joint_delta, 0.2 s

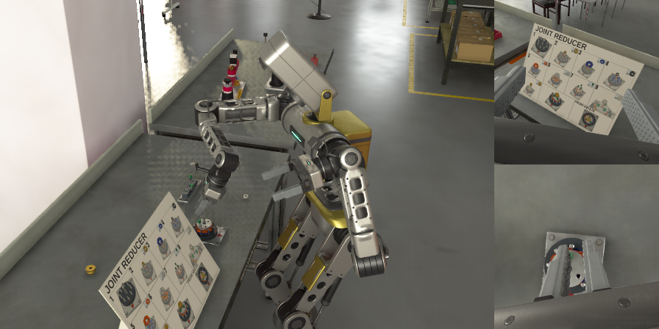R joints 88 14 -97 106 -119 92 109, 446 -13 909, 44 -12 -89, -28 -96 0, 16. L joints 17 58 53 143 -101 96 17, 341 359 1210, 95 -11 -29, -14 -98 -10, 110. Torso joints 386. Base. Camera 791 1441 1951, -29 -82 -50, -95 32 2

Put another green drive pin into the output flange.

R512609494596487458418512 B500500500
